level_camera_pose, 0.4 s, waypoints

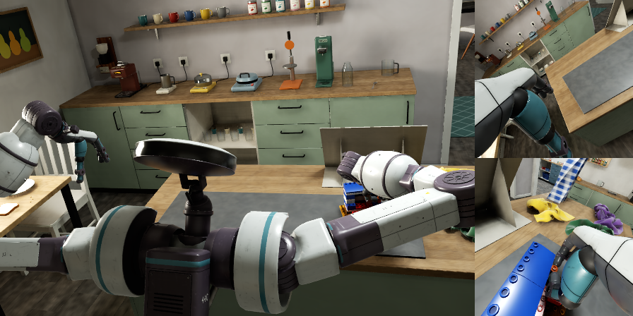R 424 898 1391, 2 96 27, 100 -2 0, 5, tips 25 39 132, 27 73 134, 9 56 78. L -558 567 1275, 0 100 0, -29 0 -96, 119, tips 21 14 152, 30 -130 154, 6 -130 154. Base. Camera 962, -5 42 90, 99 13 0
R606724598502596527600498500005t500500500i500500500m500500500 L361642569500600500471500404119t500500500i500500500m500500500 B500500500

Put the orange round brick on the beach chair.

R606724598502596527600498500010t500497500i499505500m500498508
